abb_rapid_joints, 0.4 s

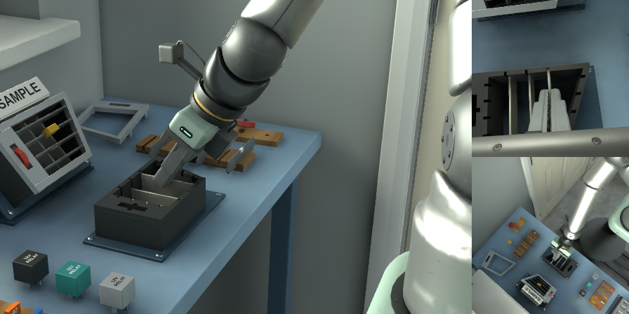R joints 73 38 44 132 32 -7 107, 466 -206 51, 54 3 -84, 0 -100 -3, 2. Torso joints 503. Base. Camera 40 609 487, 34 -85 -41, -93 -38 2
MoveAbsJ [73.2,38.1,44.2,131.5,31.5,-6.7,107.2], vmax, fine, tool0;
g_MoveTo 1.7;
Set_torso [502.9];
Set_base [0.0,0.0,0.0];

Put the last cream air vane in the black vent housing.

MoveAbsJ [72.4,39.7,44.0,132.1,30.8,-10.3,106.7], vmax, fine, tool0;
g_MoveTo 0.0;
Set_base [0.1,-0.2,0.0];
